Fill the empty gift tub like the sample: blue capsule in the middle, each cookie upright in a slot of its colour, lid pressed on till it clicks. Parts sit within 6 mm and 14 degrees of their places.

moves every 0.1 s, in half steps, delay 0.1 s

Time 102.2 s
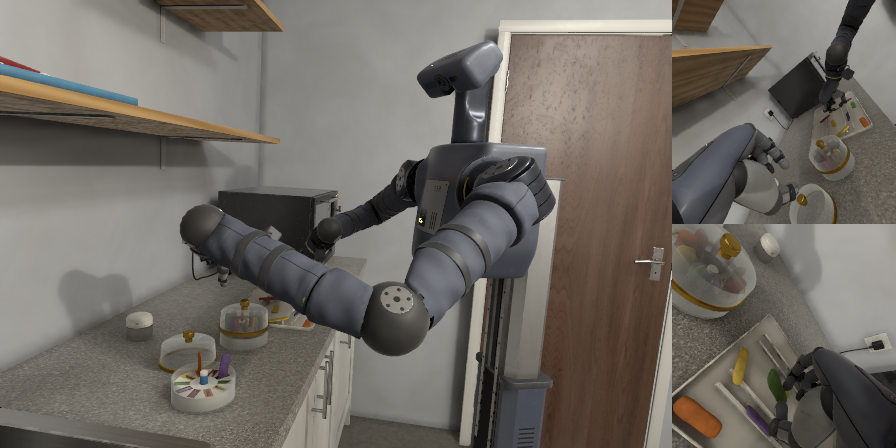C508 R467595562503596526400502504007t518531607i518562608m507544566r490542558l478540553e531541620 L443558462492587548514548414009t515470624i515437625m507456574r490460566l478461560e516550387

R471482395465490499500 L501500504
R471482395463490500500 L506504521
R471482395463490500500 L514508546
R473484395463490500500 L524512575
R473486396465490499500 L529514594
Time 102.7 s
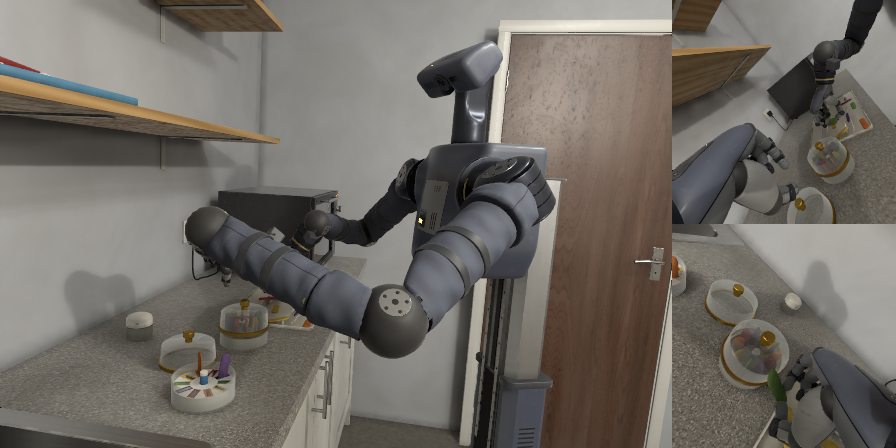C508 R459590532503600493400503493007t518531607i518562608m507544566r490542558l478540553e522557607 L444559466492587548514548414009t515470624i515437625m507456574r490460566l478461560e516551389

R474486403467490498500 L531516599
R475486411470492499500 L531514598
R480490428474494500500 L526512580
R485494448481496501500 L519508557
R493496473490498502500 L510504530502498499500
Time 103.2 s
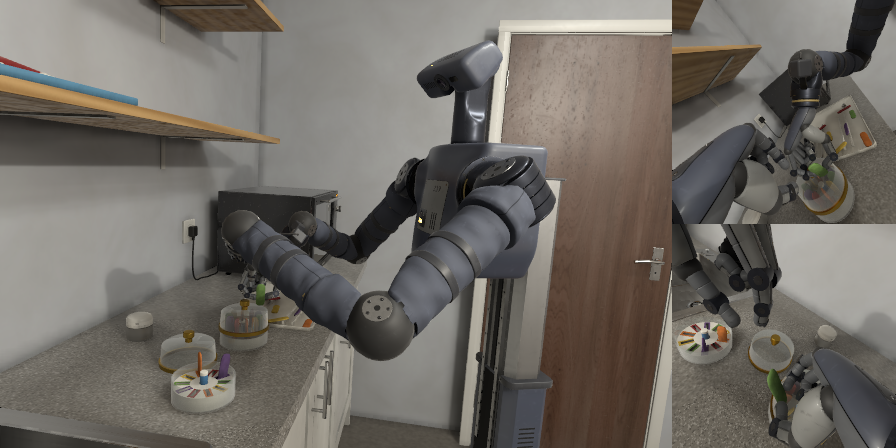C508 R453586506506594466401501484007t518531607i518562608m507544566r490542558l478541553e515568592 L452563491492588548514548414009t515470624i515437625m507456574r490460566l478461560e513556398

hold
hold
hold
R500500500 L500500500
hold
L501506502
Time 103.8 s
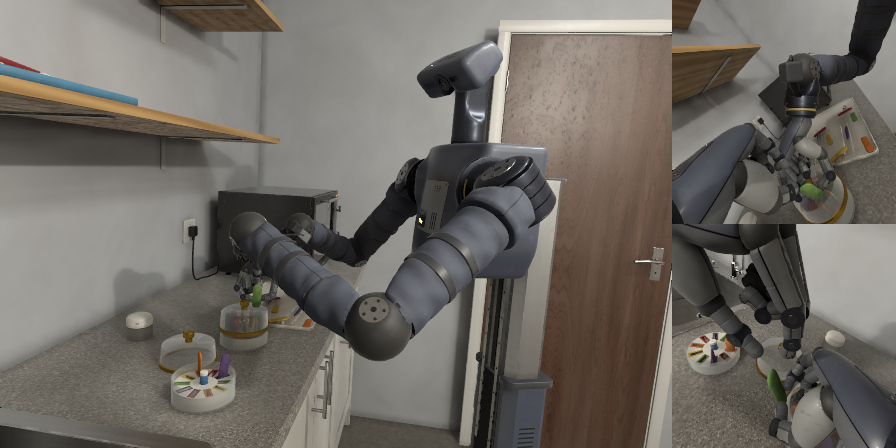C508 R452586503506592462401499483007t518531607i518562608m507544566r490542558l478540553e514569590 L453564495492587548515549414009t515470624i515437625m507456574r490460566l478461560e513557399

L501518502499496503500
L501528504500494504500
L501530504501494504500
L500528506501494502500e510510498
L499526509
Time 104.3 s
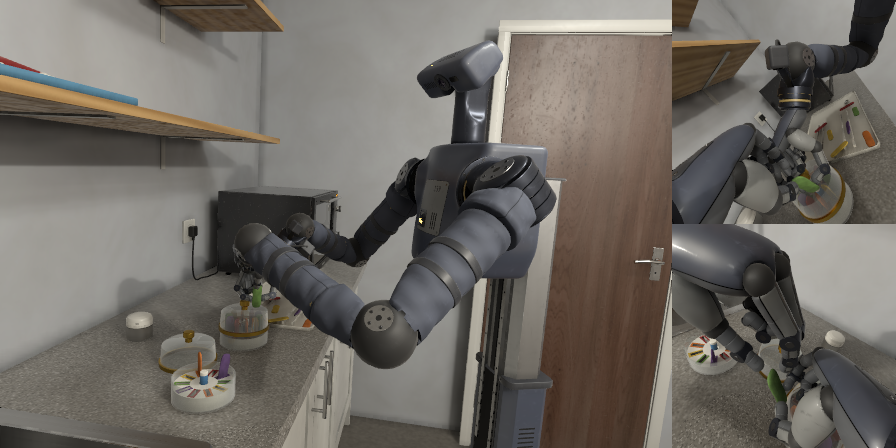C508 R452586503506592462401499483007t518531607i518562608m507544566r490542558l478540553e514569590 L453570496488587548518549415009t515470624i515437625m507456574r490460566l478461560e515561399

L497522510
L497516508
L500510504t500495500i500504500
L501504502
Lt500495500
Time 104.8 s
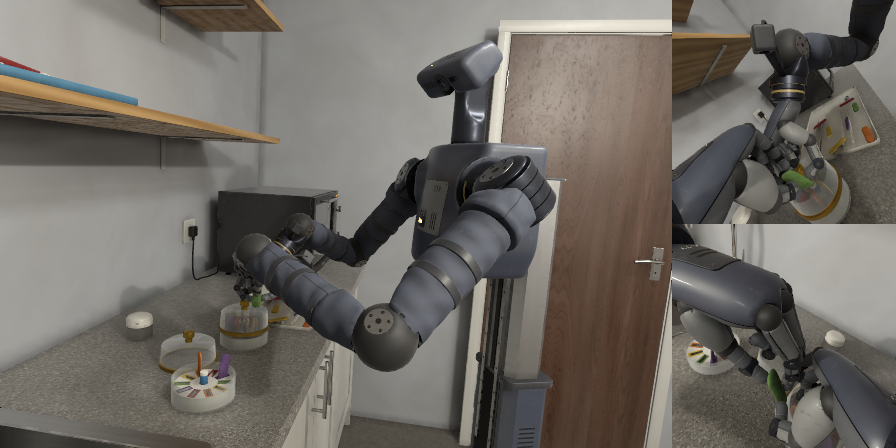C508 R452586503506592462401499483007t518531607i518562608m507544566r490542558l478540553e514569590 L453574498488587548518549415006t515468624i515438625m507456574r490460566l478461560e516562400

Lt500495500i500504500
Lt500496500i500504500
Lt500496500i500504500
Lt500495500i501504500
Lt500495500i501504500
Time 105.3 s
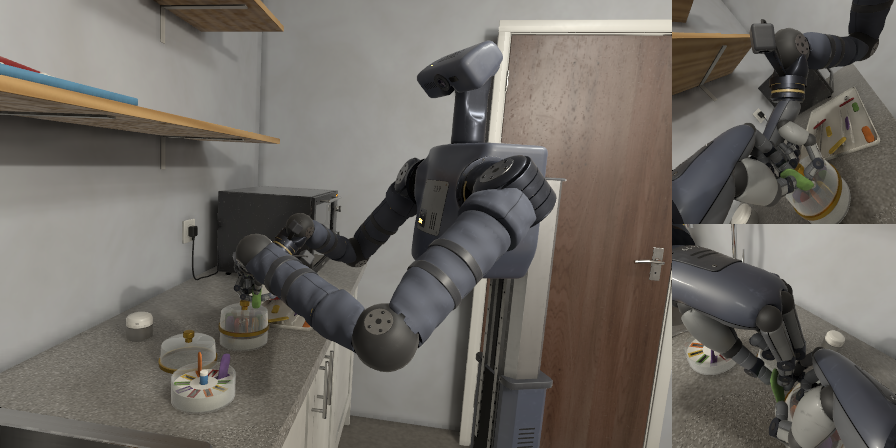C508 R452586503506592462401499483007t518531606i518561608m507544566r490542558l478540553e514569590 L452574498488587548518549415000t515461625i516443625m507456574r490460566l478461560e516562401

Lt500498499i500502499
Lt501494497i501507497m500500497r500499498l501499498
Rt500501499i500498499 Lr500500497
Rt499500500i500499500 Lt500492498i501507498m500500497r500500497l501500497
Rt500498500i500502500 Lm500500497r500500497l500500497
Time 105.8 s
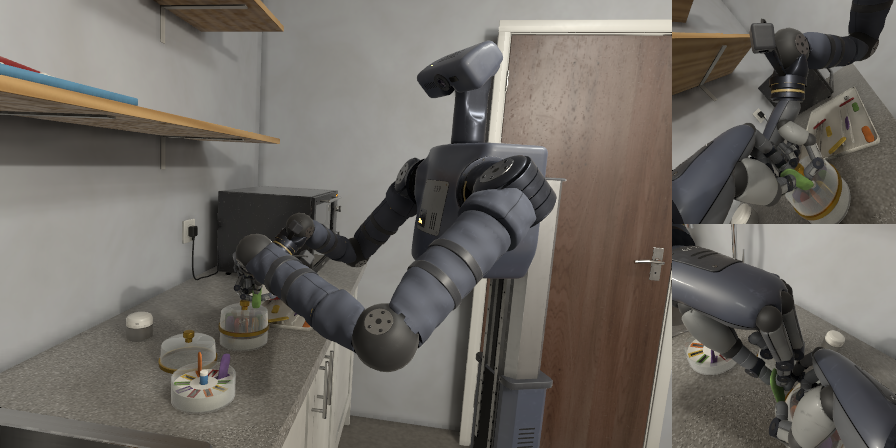C508 R452586503506592461401499483007t518531606i518561608m507544566r490542558l478540553e514569590 L452574498488587548518549415000t515460624i516445625m507456572r490460564l479460558e516562401

Rt500496501i500503500 Lm500500497r500500497
Rt500495501i500505500 Lt501493498m500500497r500500497l500500498
Rt500497500i499505500m500500502r500500502l500500501 Li501507498m500500497r500499498l500499498
Rm500500505r500499504l500499504
Rm500500506r500499504
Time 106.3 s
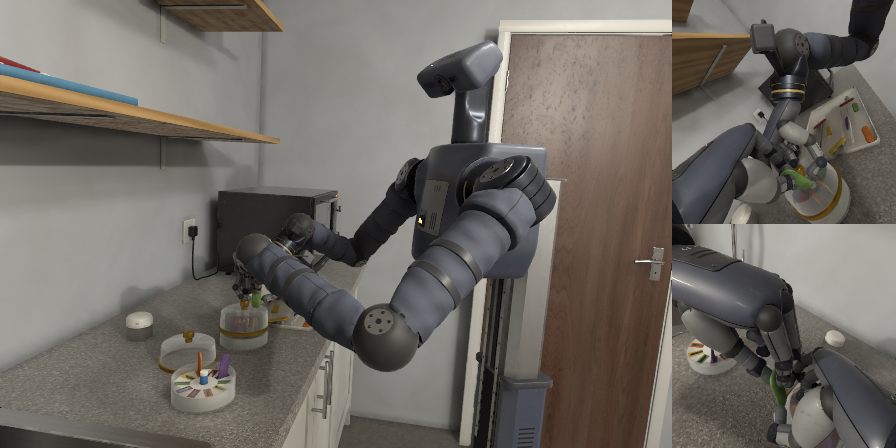C508 R452586503506592462401499483014t518526607i518567608m507544567r490541559l478540554e514569590 L452574498488587548518549415000t515460625i516445626m507456567r490460560l479460554e516562401

R500498504t500499500i500501500m500500505r500499505l501499504 L500498500m500500498r499499499l500499499
R498492516m500500503r500499503 L501494497
R495490530r500500502 L502488488
R493494542m500500501r500500502l500500501e509474537 L501480476498500501500
R493500557502492506500l500500501 L497478456491502499500
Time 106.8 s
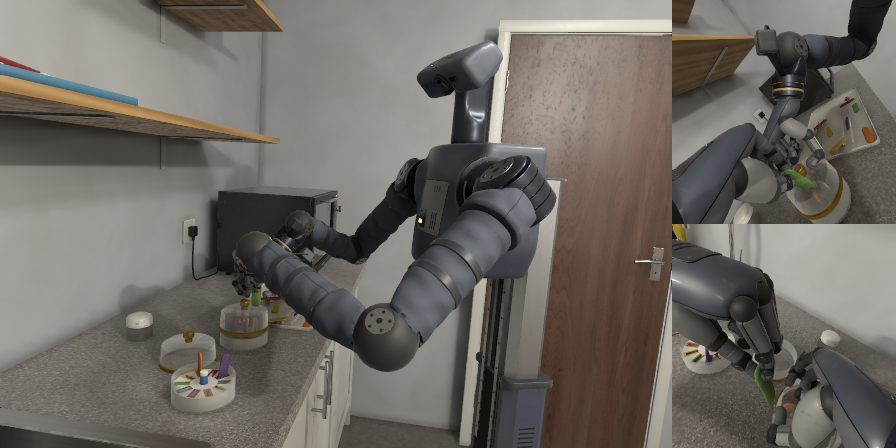C508 R451584507506592461401499483016t518525607i517568608m507543573r490540565l479539558e515568593 L453572496488587548518549415000t515460625i516445626m507456565r490459559l478459553e516561400

R491502575509478516500 L491484430481502495500
R490506588514466524500 L484496407473502492500
R491512594519456531500 L479510390467504492500
R491516596521452535500 L478518386465504493500
R489516597519450537500 L478524392467504492500
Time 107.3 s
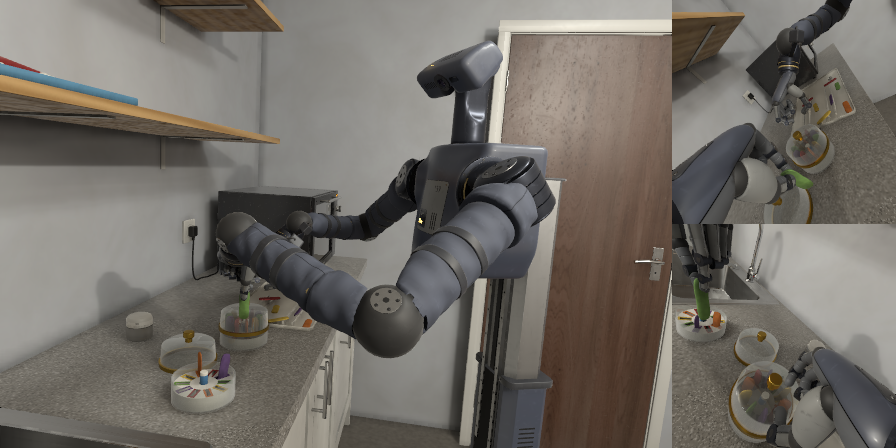C508 R448587530496596473412484456016t518525607i517568608m507543574r490540566l478539559e523552612 L449572472493596527518528406000t515460625i516445626m507456565r490459559l478459553e515552390

R490516588518454534500 L481526415471504492500
R491514575516462528500 L487522447481502495500
R493512563512468523500 L492518469488502496500
R494512561512470523500 L495516476491502499500e498488494
R494514561513470523500 L497508488494500500500
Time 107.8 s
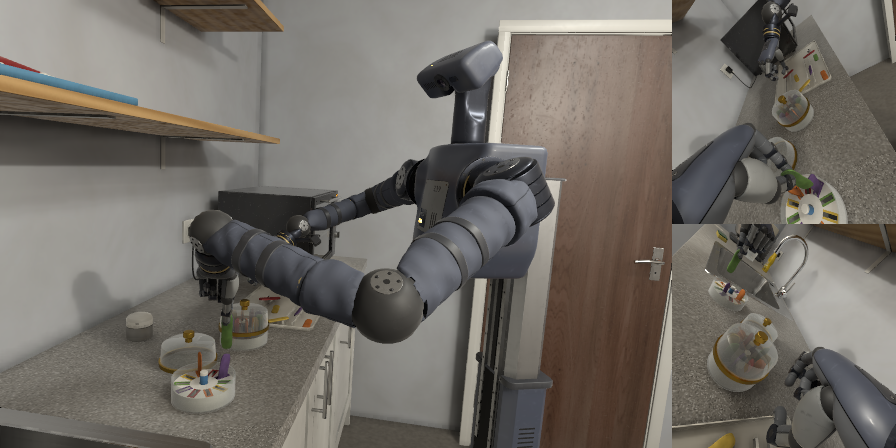C508 R445590551478596482440473425016t518525607i517568608m507543574r490540566l478539559e530530623 L445578454499600508516508402000t515460625i516445626m507456565r490459559l478459553e513546387

R496514560513470523500e523508504 L500502496
R495514562514466524500e530534499
R494520576516460530500e536556492
R492524592518454534500
R493528600521450537500
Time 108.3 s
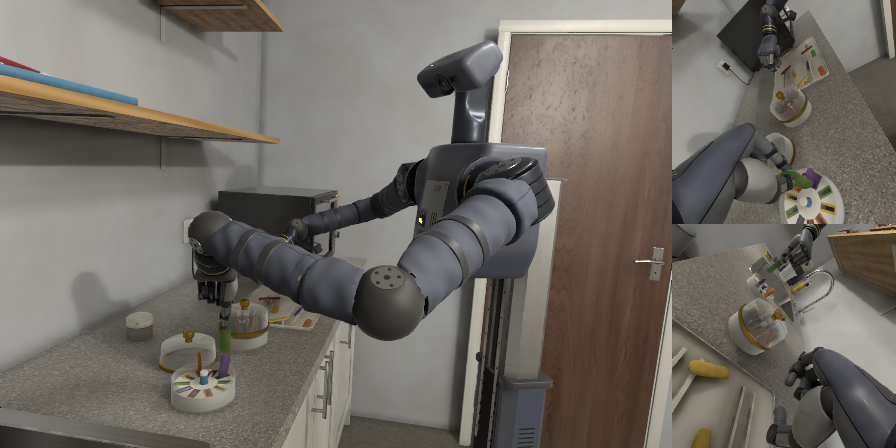C508 R443595570460590485474473407016t518525607i517568608m507543574r490540566l478539559e537534624 L445578453498600506516507402000t515460625i516445626m507456565r490459559l478459553e513544386

R490528599521450537500
R489528591521452535500e482534481
R490528582519456531500
R491526564517466526500
R494524543512476519500
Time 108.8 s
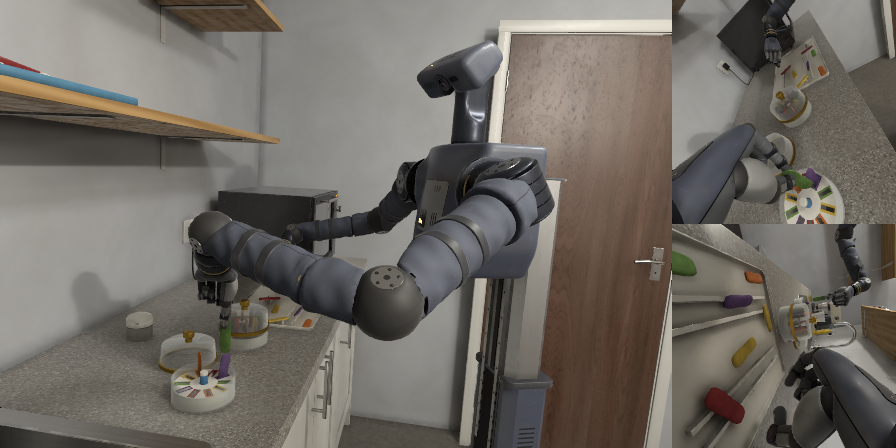C508 R440602596440576477525491404016t518525607i517568608m507543574r490540566l478539559e534548618 L445579453498600506516507402000t515460625i516445626m507456565r490459559l478459553e513545386

R498514522508486510500 Lt502493498r500499499
hold
R500500500
hold
R500502500 L500502500
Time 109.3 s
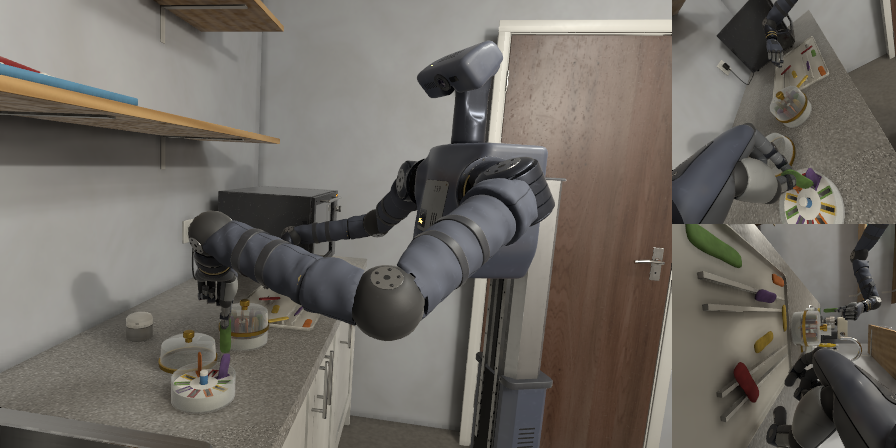C508 R439604599438575476531495405016t518525607i517568608m507543574r490540566l478539559e532549617 L445578453498600506516507402000t515460625i516445626m507456565r490458558l478459553e513545386

R500512500 L500512500502496499500
R499522498501500502500 L499522498504492500500
R499526498 L500528496504490500500
R501526497 L500532496504488500500
R502522499 L499544498
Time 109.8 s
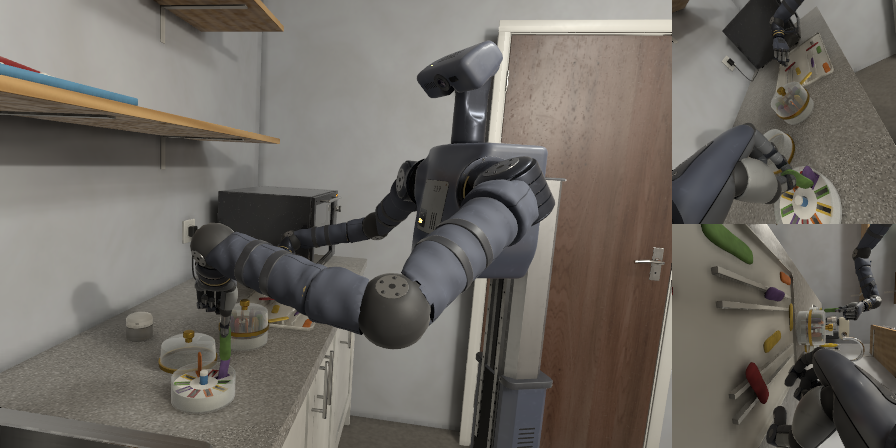C508 R439610598437574476531496405016t518525607i517568608m507543574r490540566l478539559e532552615 L445584453498600509523510403000t515460625i516445626m507456565r490458558l478459553e516548385

R500516500 L499552498
R500514500 L500544500
R500514500 L501532502
R500510500 L500528500
R500506500 L502530499
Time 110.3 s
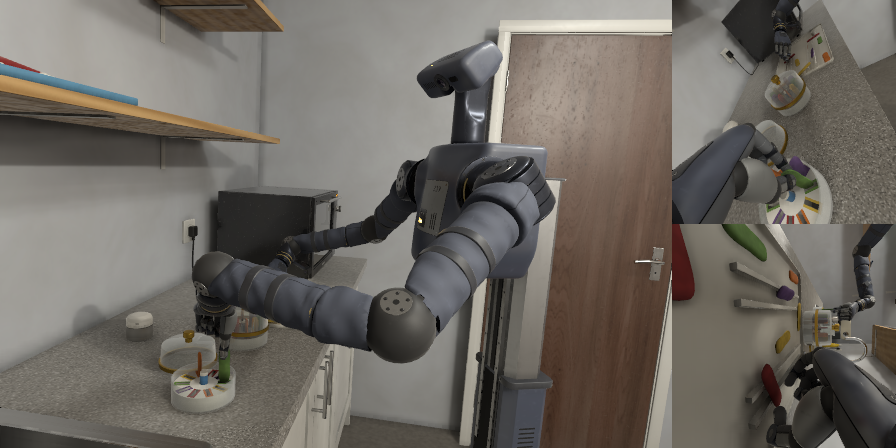C508 R439613598437574476531496405016t518525607i517568608m507543574r490540566l478539559e531553613 L445594453498600510524510403000t515460625i516445626m507456565r490458558l478459553e518552386

R500506500 L502526499
Rt500505500i500495500 L500522500t502494498i501505498
R500502500 Lt500498499i500502499
Rt500505500i501495500 L500504500t500501500i500499500
Ri501494500 Lt500502500i500498500
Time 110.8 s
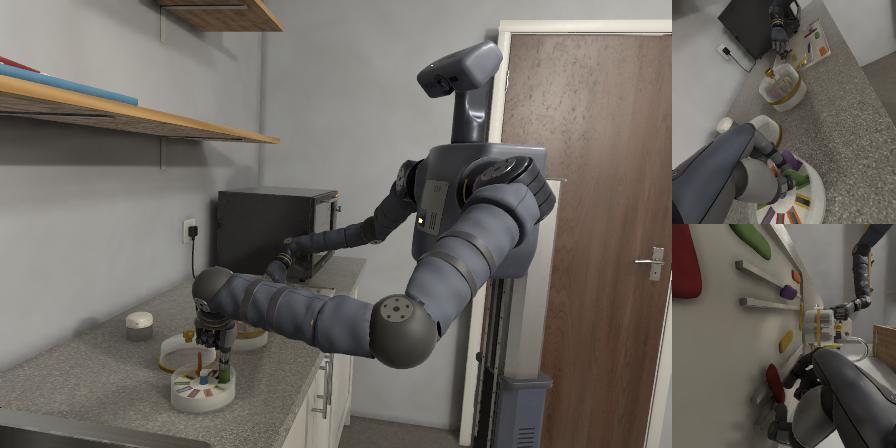C508 R439615599437574476531496405010t518529607i518564608m507543574r490540566l478539559e530554613 L445600453498600510524510403000t515461625i516445625m507456565r490458558l478459553e519554388

Lt500503500i499497500
Rt500502500i500495500
Rt500500498i500498498 Lt500503500i500498500m500500501r500500501l500500501
Rt500502497i500497497m500500497r500500497l501500498 Li500499500m500500502r500501504l501502503
L500498500t500501500i500501500r500501505
